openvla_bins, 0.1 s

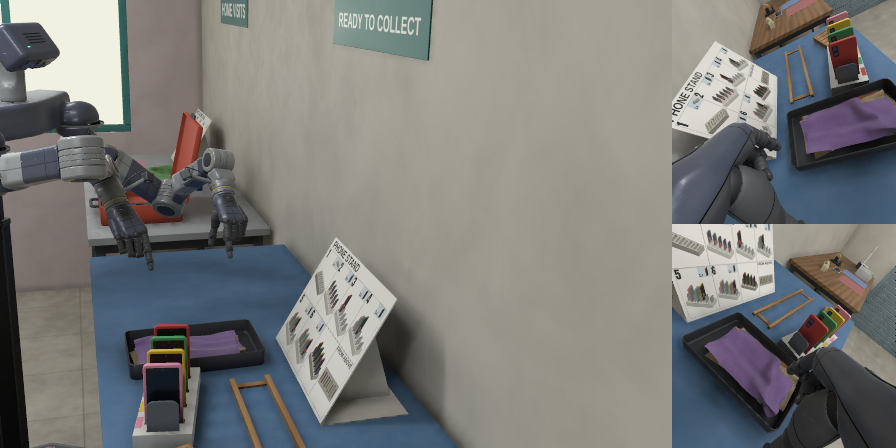R -473 86 1827, 11 92 37, 57 25 -78, 68, tips 15 -10 124, 15 103 125, 7 44 74, -10 40 66, -22 39 60. L -299 61 1940, -18 97 19, -56 -25 79, 68, tips 15 9 124, 15 -103 125, 7 -44 74, -10 -40 66, -22 -39 60. Base. Camera 820, 4 -96 -28

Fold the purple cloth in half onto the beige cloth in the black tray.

127 124 133 128 122 126 187 128 128 128 128 128 128 128 128 128 128 128 128 128 128 128 125 123 138 128 122 127 191 128 128 128 128 128 128 128 128 128 128 128 128 128 128 128 128 128 128
